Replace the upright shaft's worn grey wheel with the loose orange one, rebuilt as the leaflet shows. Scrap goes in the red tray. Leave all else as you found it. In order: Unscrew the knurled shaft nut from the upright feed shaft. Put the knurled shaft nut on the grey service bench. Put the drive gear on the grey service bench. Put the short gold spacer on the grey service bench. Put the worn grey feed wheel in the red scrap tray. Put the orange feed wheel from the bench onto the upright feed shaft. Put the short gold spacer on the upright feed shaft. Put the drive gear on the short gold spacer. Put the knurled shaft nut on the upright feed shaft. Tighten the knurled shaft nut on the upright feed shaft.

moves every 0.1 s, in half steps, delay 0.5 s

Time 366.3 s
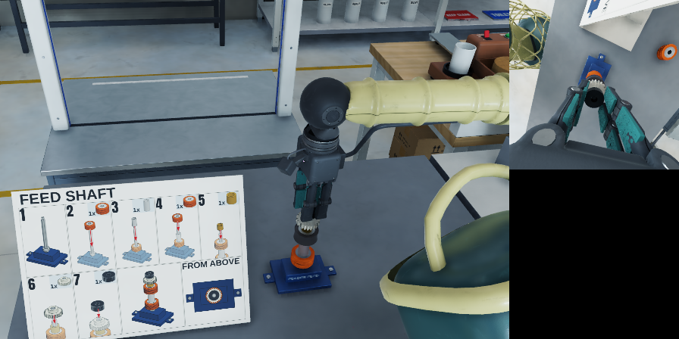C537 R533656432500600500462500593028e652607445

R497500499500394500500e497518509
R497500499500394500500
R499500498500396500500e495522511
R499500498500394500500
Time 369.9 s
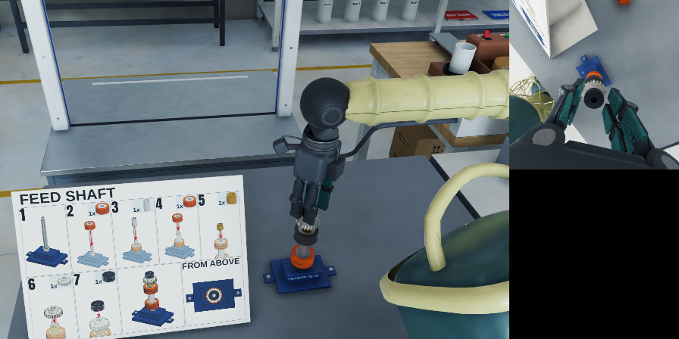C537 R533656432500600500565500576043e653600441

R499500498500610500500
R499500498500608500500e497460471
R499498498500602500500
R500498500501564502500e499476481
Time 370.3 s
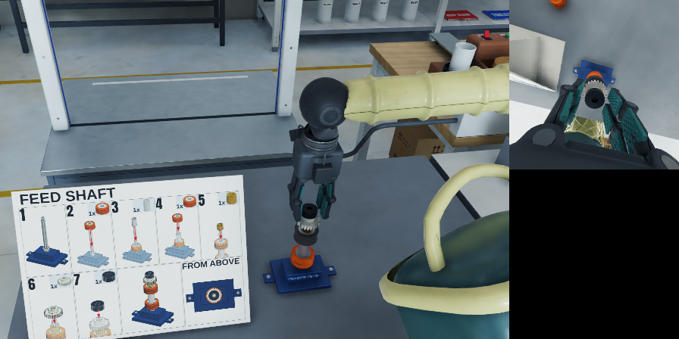C537 R533656432500600500600500497043e653591435

R500498500501522502500
hold
hold
R499498498500492500478
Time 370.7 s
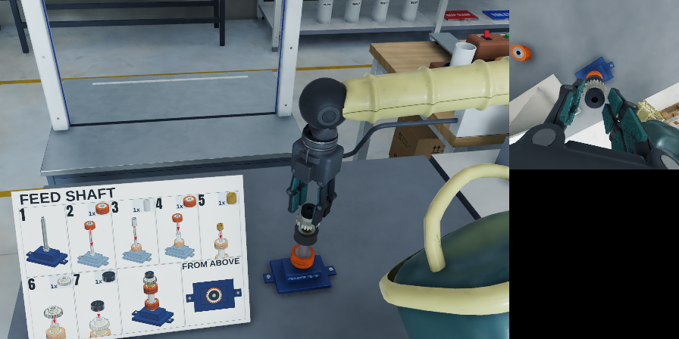C537 R533656432500600500573499431043e652585431

R499498498500478500500
R499500498502442499500e501524519
R497500499502408499500
R497500499500394500500e502544532
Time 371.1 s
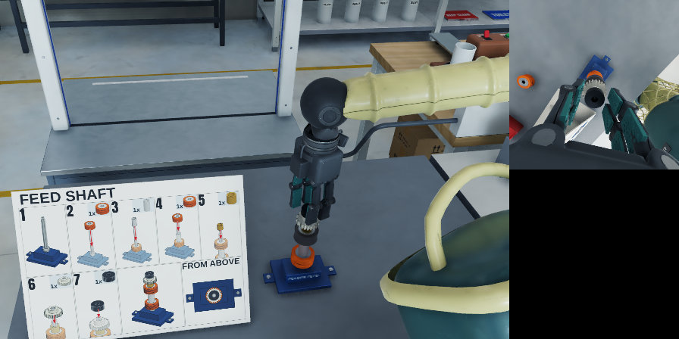C537 R533656432500600500550500413043e652582428

R497500499500390500500
R497500499500388500500e503542529
R497500499500390500500
R497500499500392500500e499536524
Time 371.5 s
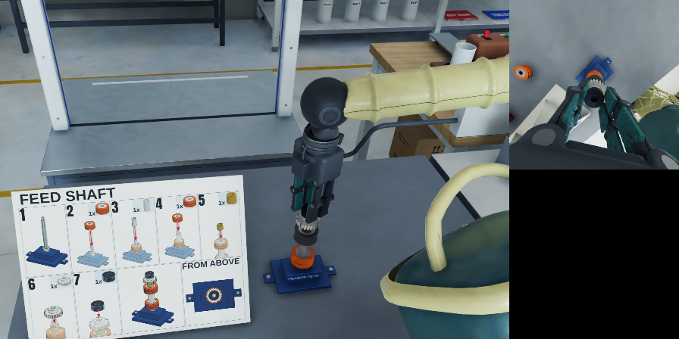C537 R533656432500600500567500426029e653584430

R497500499500392500500
R497500499500394500500e497530521
R497500499500394500500
R497500499500394500500e497528517
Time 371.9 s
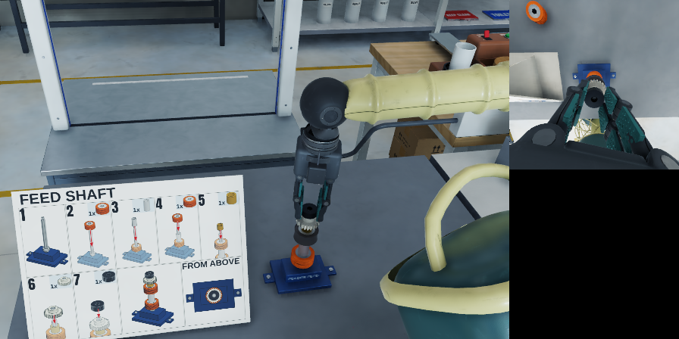C537 R533656432500600500600500498029e653593436

R497500499502396499500
R497500499502396499500e497526517
R497500499500394500500
R497500499500394500500
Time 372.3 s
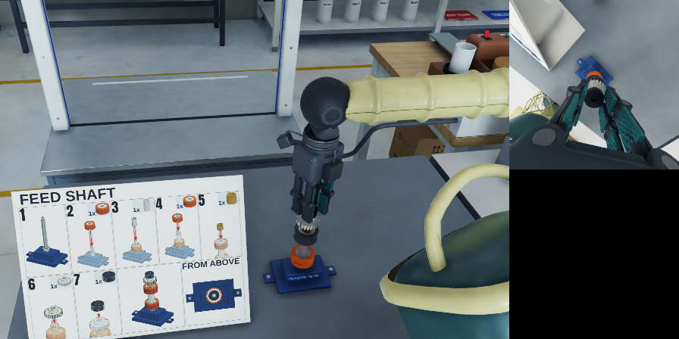C537 R533656432500600500571500570029e653600441

R497500499501394502500e497524514
R497500499501394502500
R497500499501394502500
R497500499500394500500e496522512
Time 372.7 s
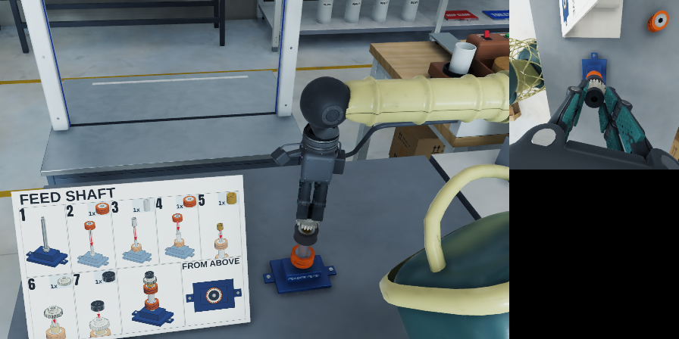C537 R533656432500600500501500600029e652605444

R497500499500394500500
R497500499501394502500
R497500499501396502500e495522511
R499500498500394500500
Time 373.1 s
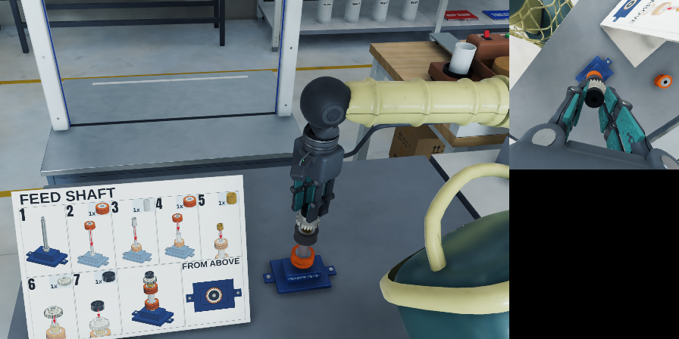C537 R533656432500600500423500564029e652611448

R499500498500394500500
R499500498500396500500e495520511
R499500498500396500500
R499500498500402500500
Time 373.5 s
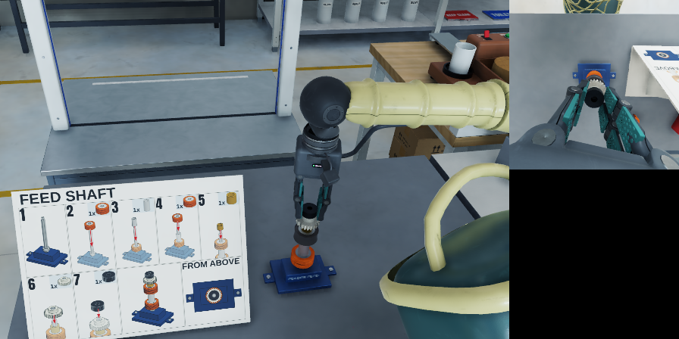C537 R533656432500600500400500500029e651614449

R499500498500438500500
hold
hold
hold
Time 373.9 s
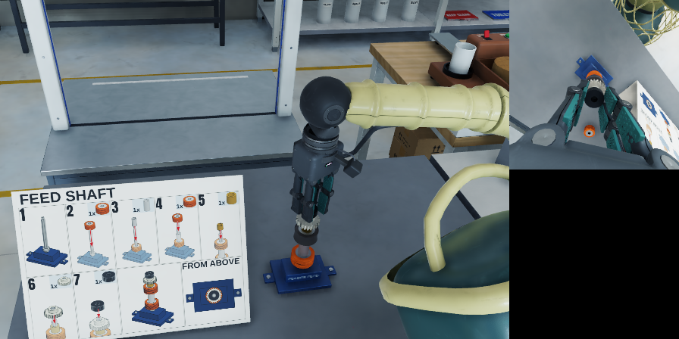C537 R533655432500600500437500422029e650619452

R499500498500508500514
R499500498500522500500e501504502
R499500498500554500500
R500500500500586500500
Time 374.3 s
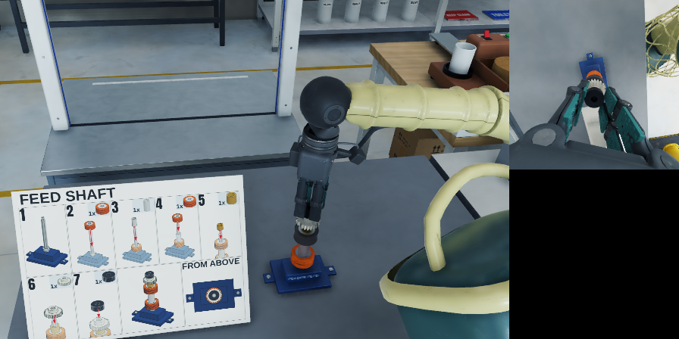C537 R533655432500600500470500405029e649620452

R500498500500602500500e504484492
R499498498500604500500
R497500499500604500500
R499500498500604500500e503482491
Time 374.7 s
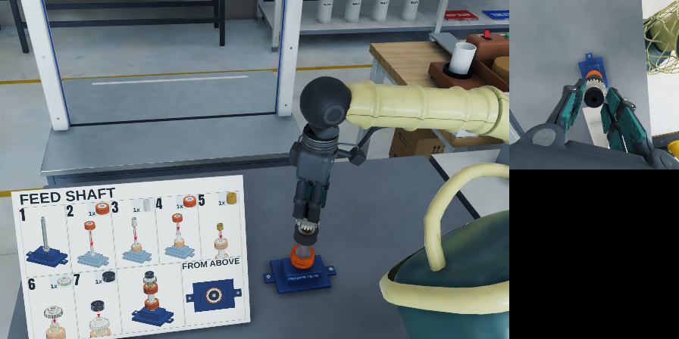C537 R533656432500600500463500407044e649620452

R501498497500604500500
R499500498500604500500
R499500498500604500500e503482491
R500498500500604500500
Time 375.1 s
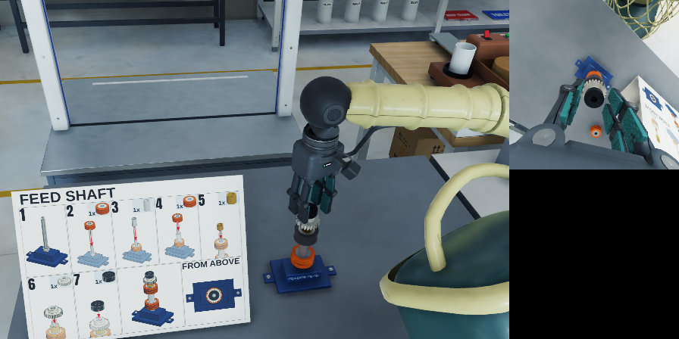C537 R533656432500600500411500454043e650617451

R500498500500604500500e505482489
R499500498500606500500
R499500498500606500500e502480489
R499498498500604500500
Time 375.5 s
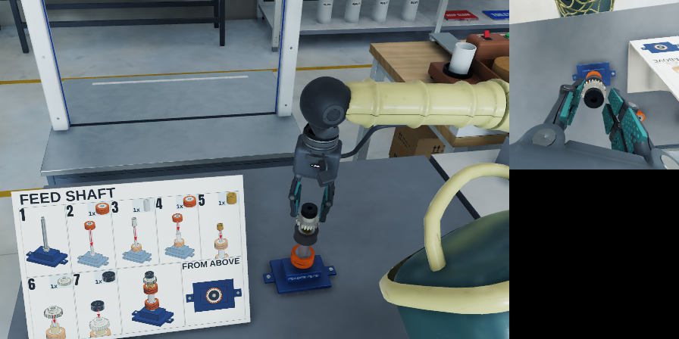C537 R533656432500600499408500540043e651611448

R500498500500604500500
R500500500500604500500e503478486
R499500498500604500500
R499500498500604500500e500476486
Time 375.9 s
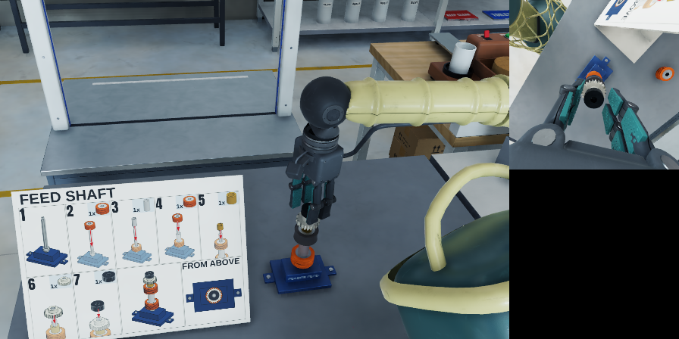C537 R533656432500600500455500589043e652608446

R499498498500604500500
R499498498500604500500e501474483
R500498500500604500500
R500500500500606500500e500468478
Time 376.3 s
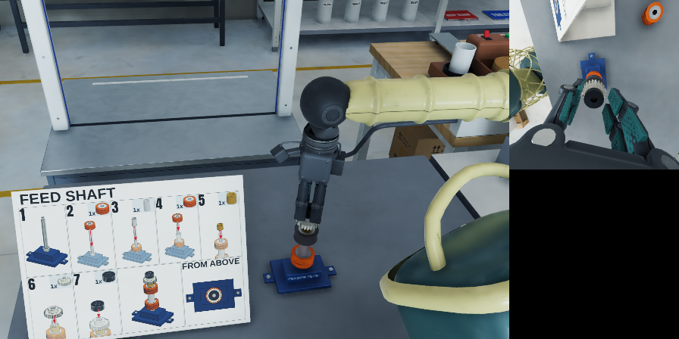C537 R533656432500600500540500592043e653602442

R499500498500608500500
R499498498500610500500e498464475
R499498498500610500500
R500500500500610500500e497462471
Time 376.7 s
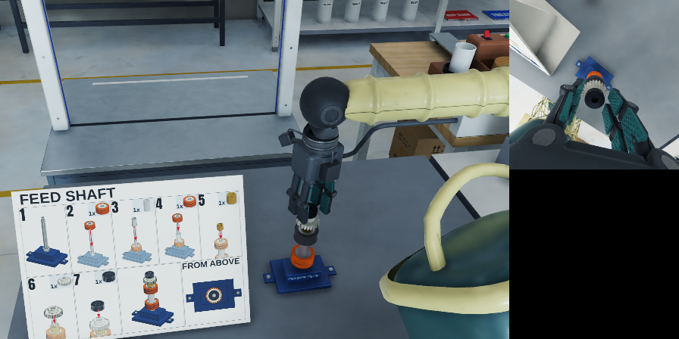C537 R533656432500600500593500536043e653596438

R499498498501602502500
R499498498501564502500e499476481
hold
hold
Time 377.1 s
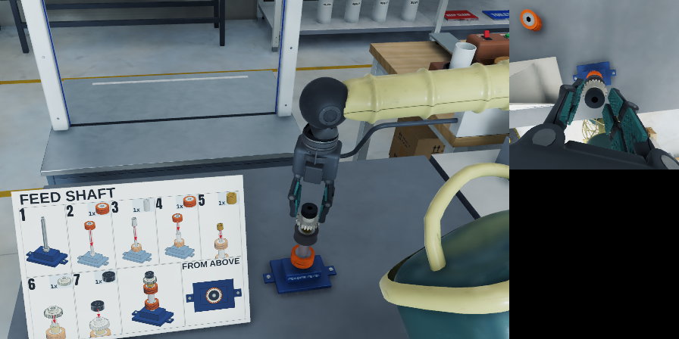C537 R533656432500600500590500457043e653587433

hold
R499498498500492500477
R499498498500478500500
R498500501500444500500e501524519
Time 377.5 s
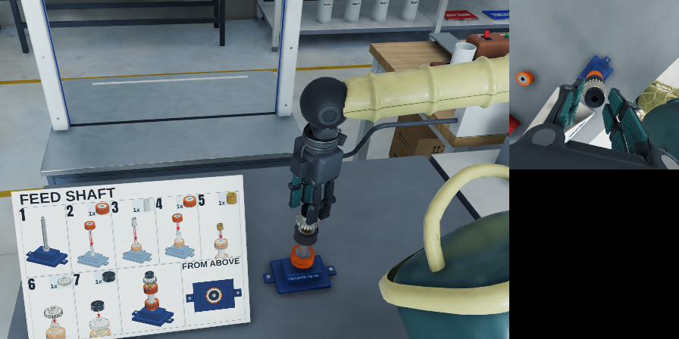C537 R533655432500600500551500414043e652582428

R500500500502408499500e503540529
R498500501502392499500
R498500501500390500500e503540529
R498500501500390500500
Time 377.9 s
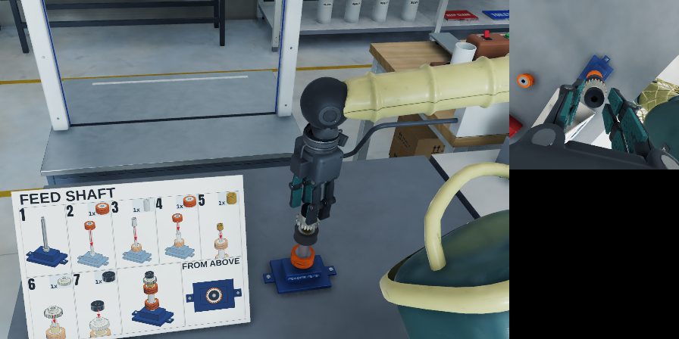C537 R533656432500600500552500415038e652582429

R498500501500390500500e500538526
R498500501500392500500
R498500501500394500500e497534521
R497500499502394499500
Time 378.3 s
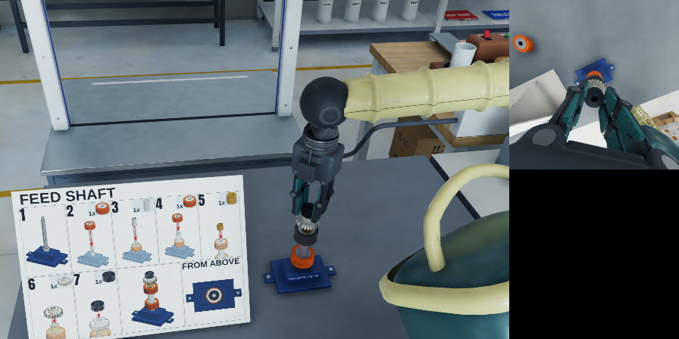C537 R533655432500600500595500467029e653591435

R497500499500394500500e496530519
R497500499500394500500
R497500499503394501500e497526517
R497500499501394502500
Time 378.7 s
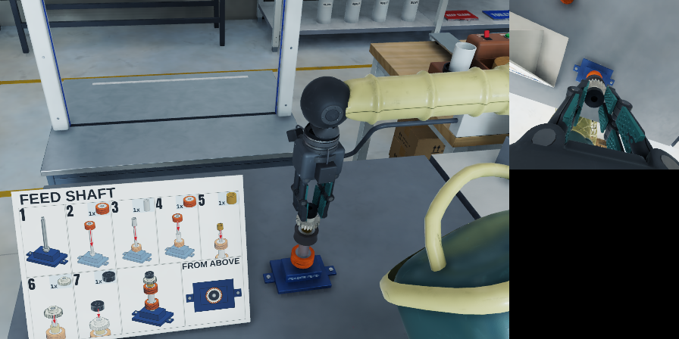C537 R533655432500600500589500546029e653598440

R497500499500394500500e496524515
R497500499502394499500
R497500499500394500500e496526515
R497500499500394500500
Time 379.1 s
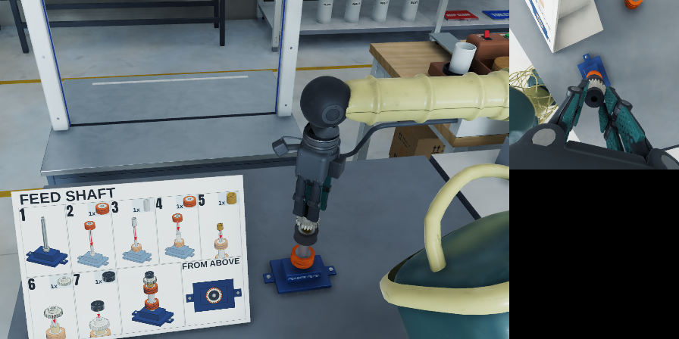C537 R533655432500600499539500592029e653603443

R496500498500394500500
R496500498500396500500e496522512
R496500498500396500500
R499500498500394500500
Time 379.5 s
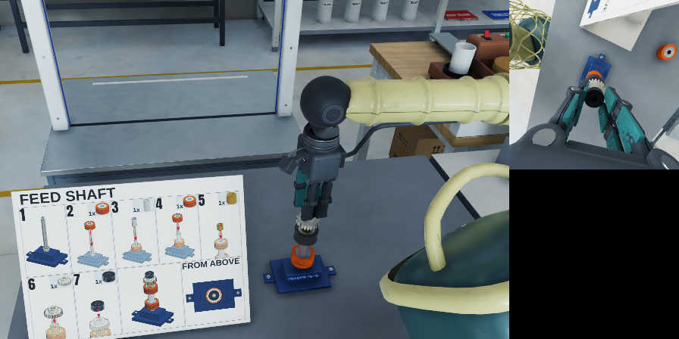C537 R533655432501600500462500593029e652607446

R499500498500392500500e496522512
R499500498500394500500
R499500498500396500500
R499500498500396500500e494518509
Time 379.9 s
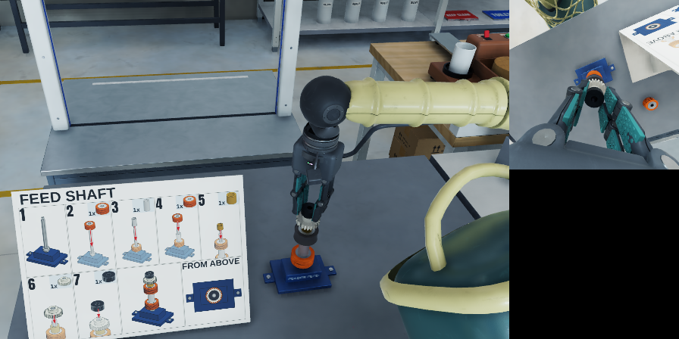C537 R533655432500600500405500530029e651613449

R499500498500396500500
R499500498500402500500
R499500498500438500500
hold
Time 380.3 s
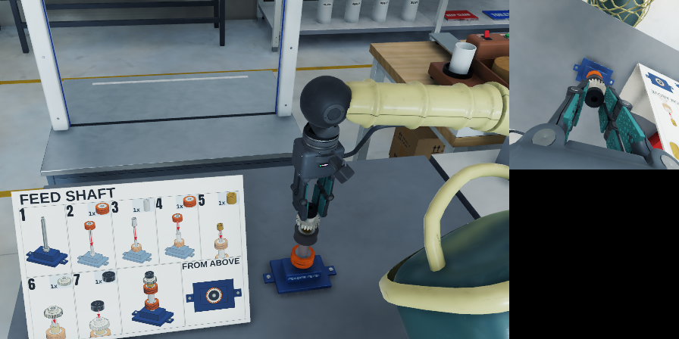C537 R533655432500600500408500461029e650616451

hold
hold
R499500498500508500514
R499500498500522500500e499506503
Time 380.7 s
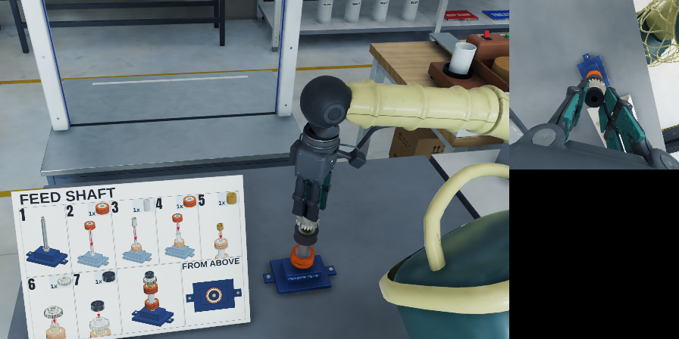C537 R533655432500600500461500408029e649620452

R500500500500554500500
R500500500500586500500
R499498498500602500500
R499498498500604500500e506482491
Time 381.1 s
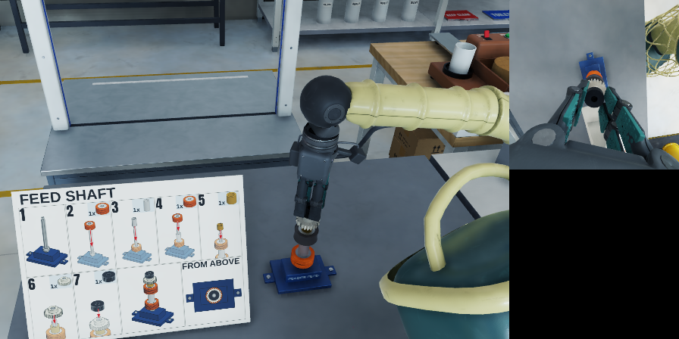C537 R533655432500600500469500405029e649620452

R499500498500604500500
R500500500500604500500e504484492
R499498498500604500500
R499500498500606500500
